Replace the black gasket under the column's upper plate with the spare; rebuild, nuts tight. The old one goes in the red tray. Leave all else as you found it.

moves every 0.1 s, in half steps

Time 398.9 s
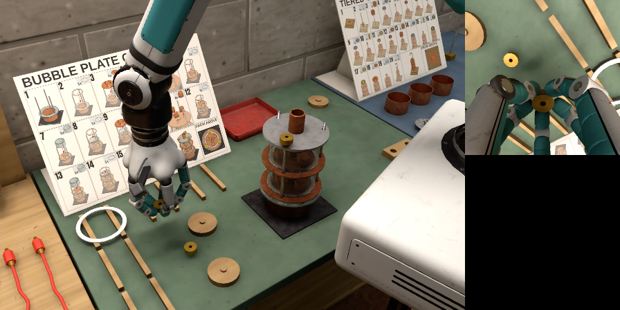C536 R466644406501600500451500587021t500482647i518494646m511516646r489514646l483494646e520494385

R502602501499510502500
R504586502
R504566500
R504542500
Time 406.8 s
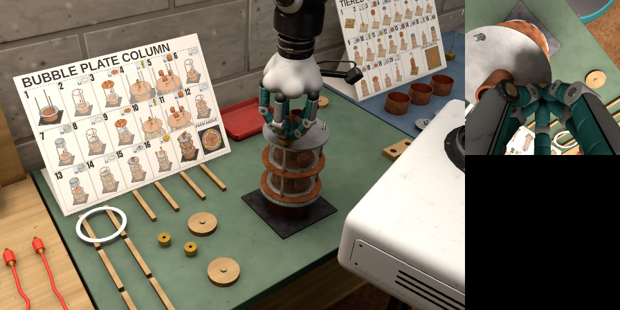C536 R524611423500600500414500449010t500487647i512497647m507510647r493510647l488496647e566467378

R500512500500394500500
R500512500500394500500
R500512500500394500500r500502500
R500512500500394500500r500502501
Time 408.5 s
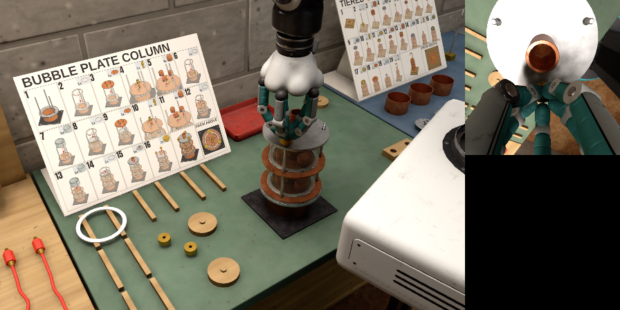C536 R524610423500600500517500401011t500487647i513495647m509512648r492511647l486496648e567467377

R502500501500604500500
R502500501500604500500l501500500
R503500499500604500500
R503500499502604501500
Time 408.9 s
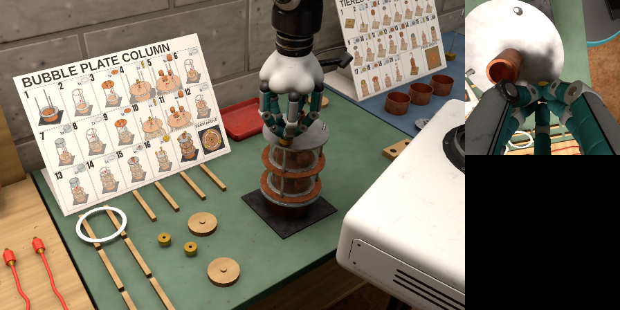C536 R524610423500600500434500425010t500487647i512496647m508511647r492511647l487496647e567467377

R503500499502606501500
R502498501500606500500
R502498501499604502500
R502500501499604502500
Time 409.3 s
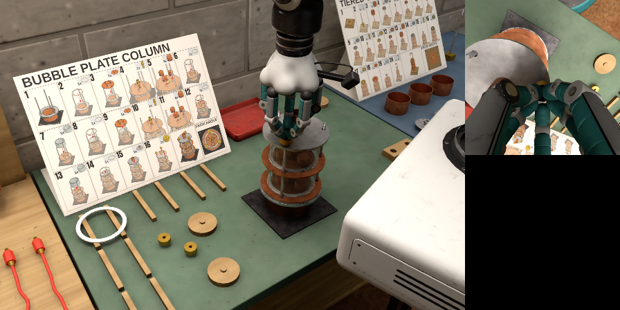C536 R524610423500600501401500485010t500487647i512496647m508511647r492511647l487496647e567467377

R503500499500604500500
R503500499500604500500
R503500499500604500500
R502498501500606500500
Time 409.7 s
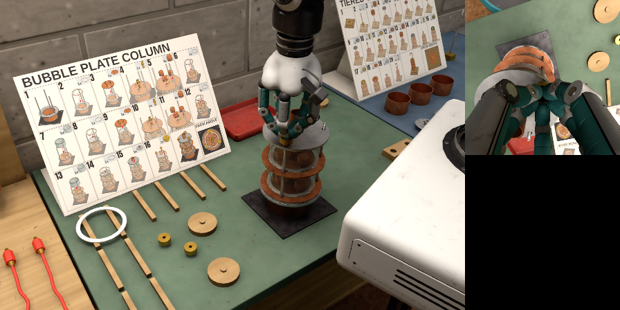C536 R524610423500600500426500567010t500487647i512496647m508511647r492511647l487496647e567467377

R502498501500606500500
R502500501500604500500
R503500499500604500500
R503500499502604501500
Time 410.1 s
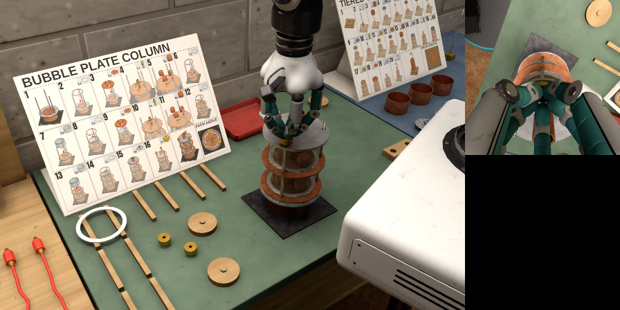C536 R524610423501600500496500600010t500487647i512496647m508511647r492511647l487496647e567467377

R502498501502604501500
R502498501499604502500
R502500501499604502500
R503500499500604500500
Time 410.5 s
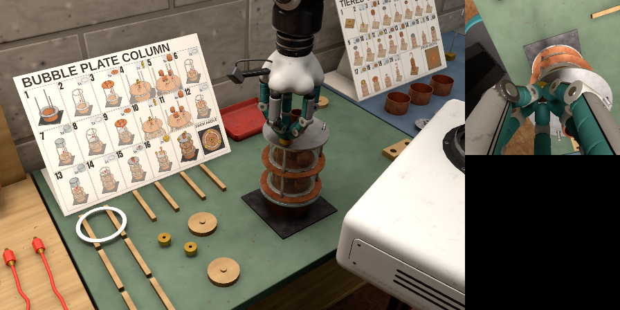C536 R524610423500600500561500579010t500487647i512496647m508511647r492511647l487496647e567467377

R503498499500606500500
R503498499502606501500
R503500499502604501500
R502500501500604500500
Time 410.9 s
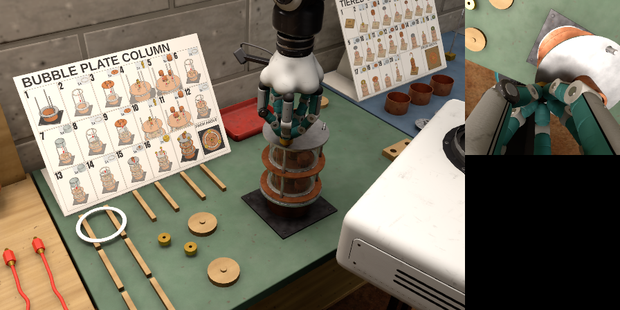C536 R524610423500600501600500502010t500487647i512496647m508511647r492511647l487496647e567467377

R502498501500604500500
R502500501500592500500
R503510499500552500500
R503514499500502500500
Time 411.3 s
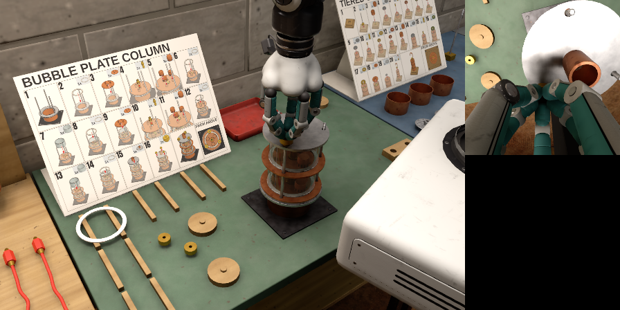C536 R524611423500600500583500444010t500487647i512496647m508510647r493510647l488496647e567467378

R503510499500448500500
R502510501500410500500
R502510501500396500500
R502510501500394500500i499501500
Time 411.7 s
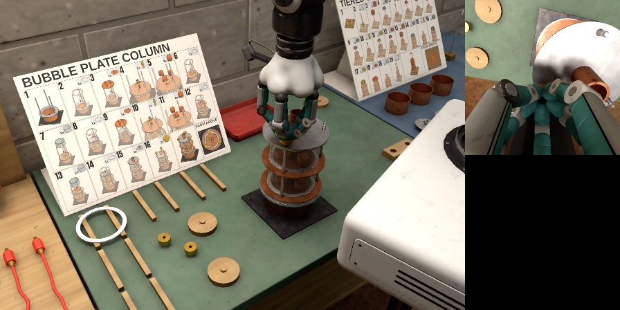C536 R524611423500600500600500495010t500487647i513496647m507510647r492510646l488495646e566467378

R502510501500394500500r500501500
R502510501500392500500
R502510501500392500500l499501500
R502510501500392500500i500500499
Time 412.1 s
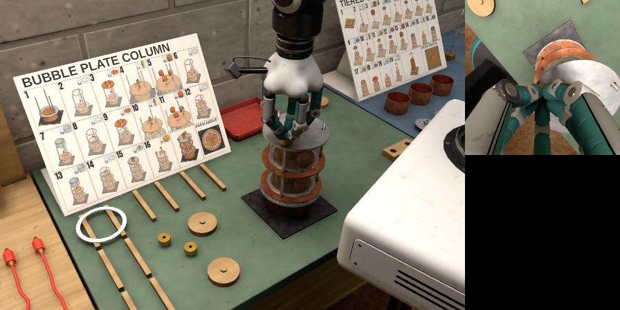C536 R524611423500600501580500560010t500487647i513496647m507510646r492510646l488495646e566467378

R502510501500392500500
R502510501500392500500m501501501l499502501
R502510501498394499500
R502510501498394499500
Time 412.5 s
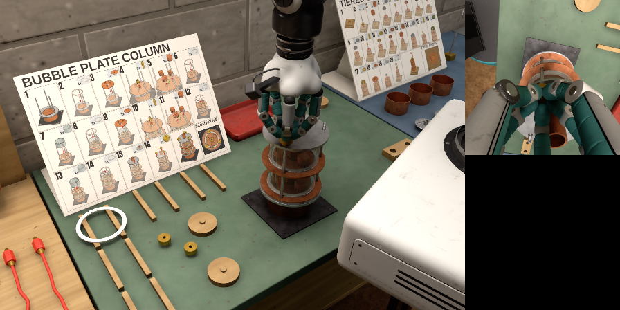C536 R524611423500600501504499600009t500487647i513496646m507510646r492510646l488495646e566467378

R502510501500392500500i499500500l499503501
R502510501500392500500
R502510501500392500500
R502510501498392499500
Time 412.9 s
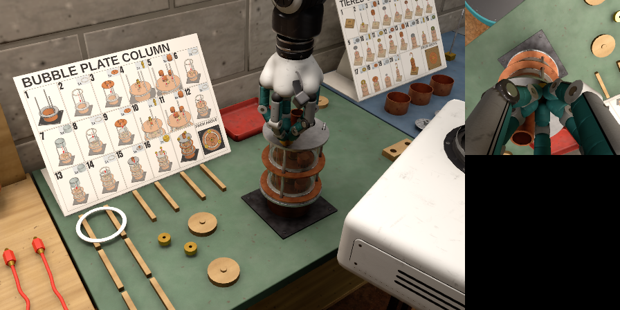C536 R524611423500600501431499573010t500487647i513496647m508510646r492510646l488495646e567467378

R502510501498394499500l499504501
R502510501500394500500
R502510501500392500500m500502501l498504501
R502510501498392499500
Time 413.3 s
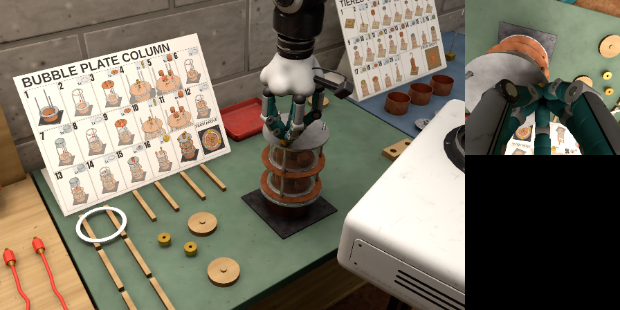C536 R524611423500600501400500502010t500487647i513496647m508510646r492510646l489495646e567467378

R501510503498392499500
R500510500500394500500i498501499
R500510500500394500500l497504501
R502510501500392500500
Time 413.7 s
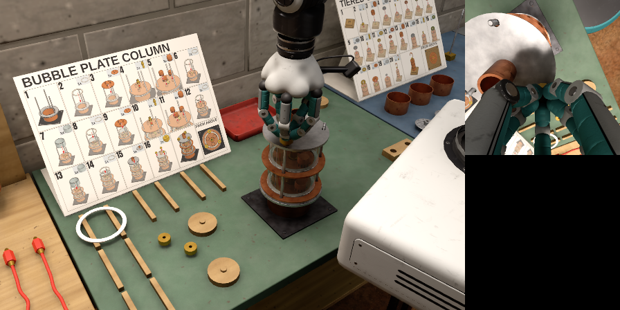C536 R524610423500600500428500431010t500487647i513496647m508510646r493511646l489495646e567467378

R500510500500392500500m500502502r500500501
R500510500501392498500
R500510500501392498500i497501499l496504502
R502510501500394500500l497503501
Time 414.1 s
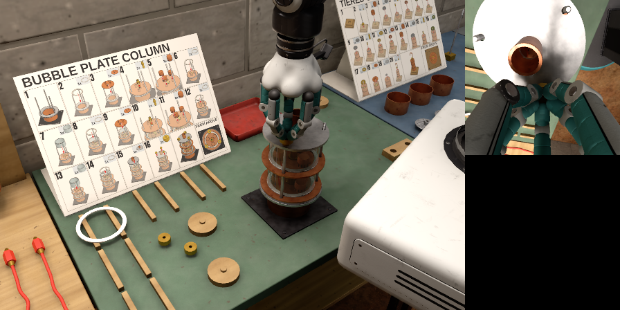C536 R524610423500600501500501400010t500487647i513496647m507510647r492510647l488497647e567467378

R502510501500396500500l499500501
R502510501500428500500
R502510501500470500500i497501498l498500500
hold
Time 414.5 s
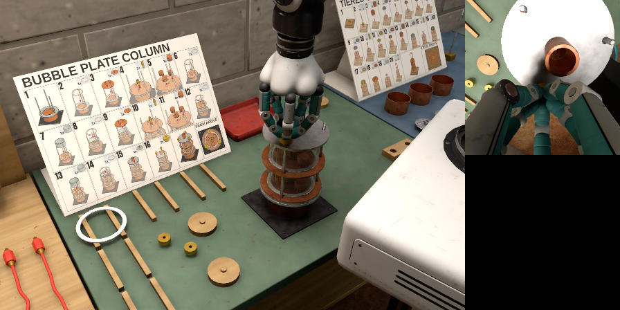C536 R524610423500600500548500412010t500487647i513496647m507510647r492510647l488497647e567467378

Rm501502501l499500500
hold
R502504501l501500500
R502496501500502500500i496501498
R502494501500534500500
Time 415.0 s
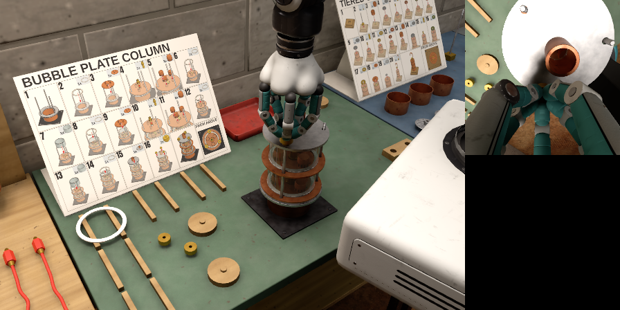C536 R524610423500600500548500412011t500487647i511497646m508511647r492511647l488496647e567467378

R502494501500576500500i500499500m501500500
R503498499500598500500i501499501m500499499
R503498499502604501500r500499499
R500500500502604501500
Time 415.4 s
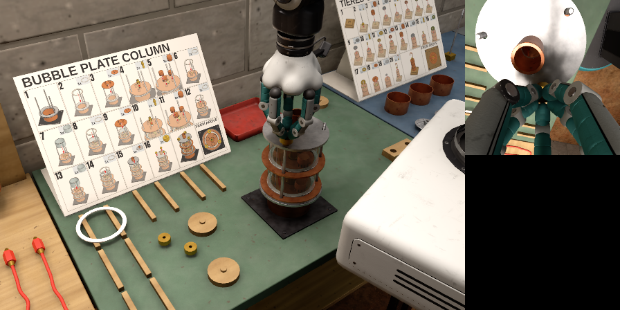C536 R524610423500600500483500401011t500487647i512496647m508511647r492511647l488496647e567467377

R500500500500604500500
R502500501500604500500
R503498499500604500500
R503498499500604500500
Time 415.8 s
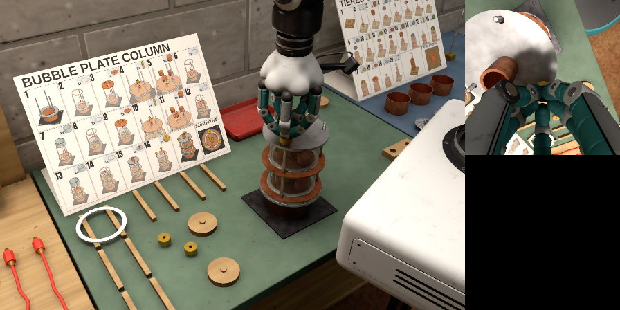C536 R524610423500600501418500442011t500487647i512496647m508511647r492510647l488496647e567467377

R502500501500606500500
R502500501499606502500
R502498501499604502500
R504498500500604500500
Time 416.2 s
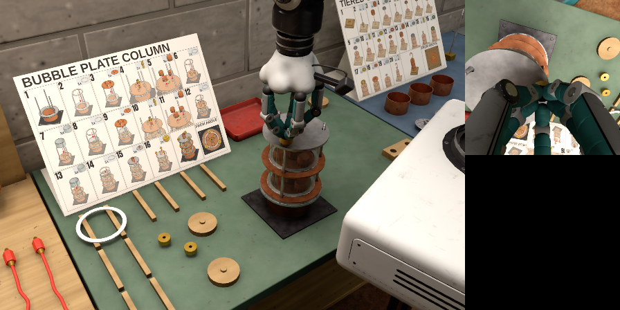C536 R524609423500600500402500518011t500487647i512496647m508511647r492510647l488496647e567467377

R503500499500604500500
R503500499500604500500
R502500501500606500500
R502498501500606500500
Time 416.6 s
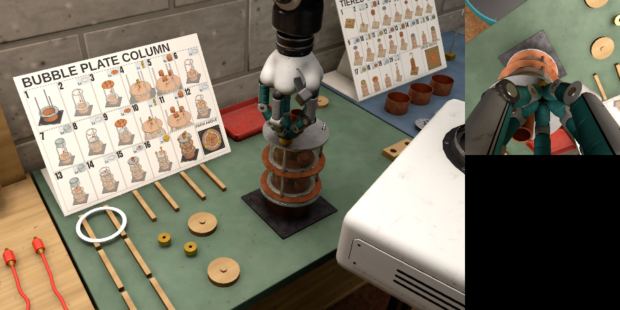C536 R524610423500600500436500577011t500487647i512496647m508511647r492510647l488496647e567467377

R502498501500604500500
R503500499502604501500
R503500499502604501500
R503498499499604502500
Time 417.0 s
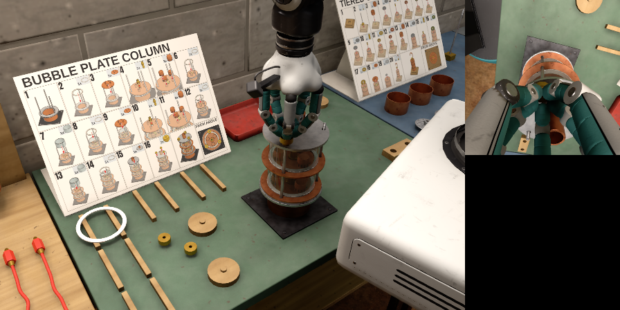C536 R524610423500600501520499598011t500487647i512496647m508511647r492510647l488496647e567467377

R502498501499604502500
R502500501500604500500
R502500501500604500500
R503498499500606500500
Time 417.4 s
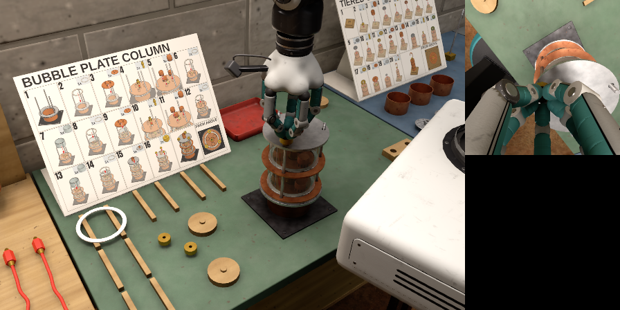C536 R524610423500600500583500555011t500487647i512496647m508511647r492510647l488496647e567467377

R503498499500606500500
R503500499502604501500
R502500501502604501500
R502498501500604500500
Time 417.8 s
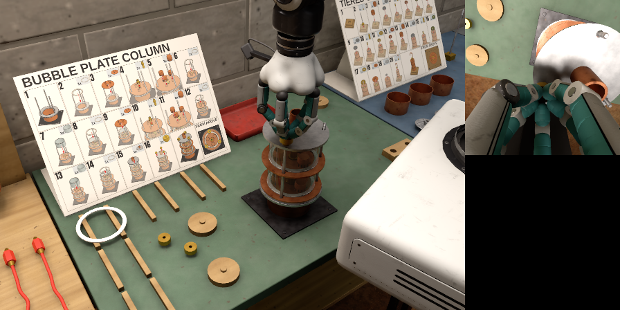C536 R524610423500600501598500479011t500487647i512496647m508511647r492510647l488496647e567467377

R502502501500584500500
R503512499500544500500
R503514499500492500500
R503510499500438500500
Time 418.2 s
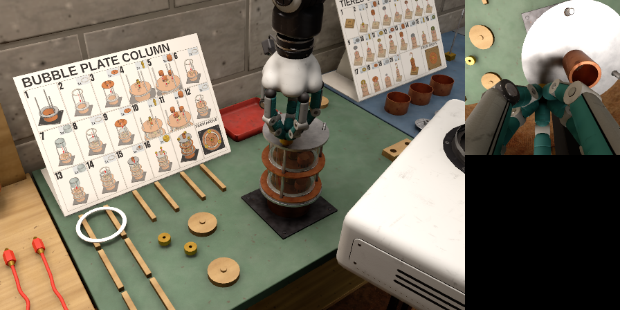C536 R524610423500600500585500448010t500487647i513496647m508511646r492510646l488496646e567467378

R502510501500406500500l499500500
R502510501500396500500r500501501
R502510501500392500500m500500501l499501501
R502508501500392500500m500500501l499501501
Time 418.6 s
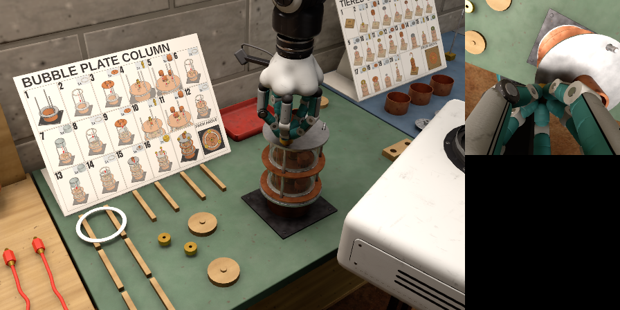C536 R524611423500600501598500518010t500487647i512496647m507510646r492509646l488495646e566467378

R502508501500392500500
R502510501500392500500
R502510501500392500500
R502510501498394499500r501502501
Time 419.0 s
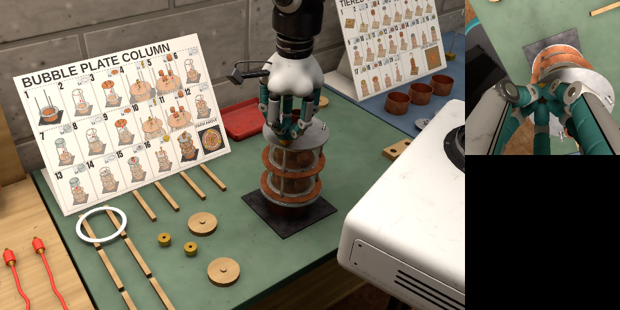C536 R524610423500600501556499583009t500487647i512496647m507510646r492509646l488495646e567467378

R502510501498394499500l498502501
R502510501500392500500r501503501
R502510501500392500500
R502510501500392500500l498503501
